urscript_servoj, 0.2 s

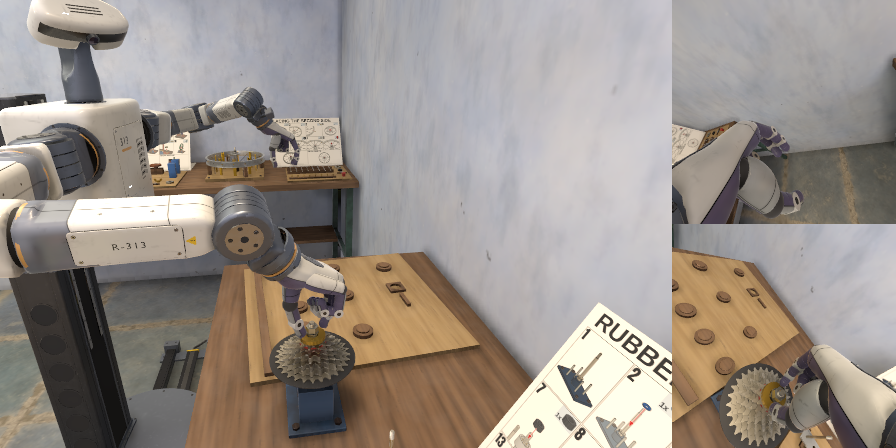R joints 94 84 -96 96 103 -53 -22, 526 -450 162, 0 0 -100, 87 49 0, 13, tips 15 27 125, 15 66 125, 7 43 72, -10 41 63, -22 40 57. L joints 81 79 -67 129 61 -94 76, 466 361 237, 1 -1 -100, -86 -50 -1, 55, tips 15 -12 124, 24 -82 125, 7 -82 125, -10 -40 66, -21 -39 59. Torso joints 687. Base. Camera 513 -963 526, 9 93 -36, 100 -9 0
servoj([1.6454, 1.4625, -1.6815, 1.6705, 1.8055, -0.9283, -0.3875]) # right
rq_move(221) # right
set_thumb([0.015, 0.027, 0.125]) # right
set_index([0.015, 0.066, 0.125]) # right
set_middle([0.007, 0.043, 0.072]) # right
set_ring([-0.010, 0.041, 0.063]) # right
set_little([-0.022, 0.040, 0.057]) # right
servoj([1.4131, 1.3721, -1.1705, 2.2584, 1.0618, -1.6366, 1.3332]) # left
rq_move(109) # left
set_thumb([0.015, -0.012, 0.124]) # left
set_index([0.024, -0.082, 0.125]) # left
set_middle([0.007, -0.082, 0.125]) # left
set_ring([-0.010, -0.040, 0.066]) # left
set_little([-0.021, -0.039, 0.059]) # left
set_torso([0.687])
set_base([0.000, 0.000, 0.0000])

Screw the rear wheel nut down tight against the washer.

servoj([1.5960, 1.3665, -1.6321, 1.4615, 2.1104, -1.1375, -0.9805]) # right
rq_move(220) # right
set_middle([0.006, 0.043, 0.074]) # right
set_ring([-0.010, 0.041, 0.065]) # right
set_little([-0.022, 0.040, 0.059]) # right
servoj([1.4130, 1.3719, -1.1708, 2.2575, 1.0616, -1.6361, 1.3327]) # left
rq_move(107) # left
set_little([-0.021, -0.040, 0.059]) # left
set_base([0.000, 0.000, -0.0003])
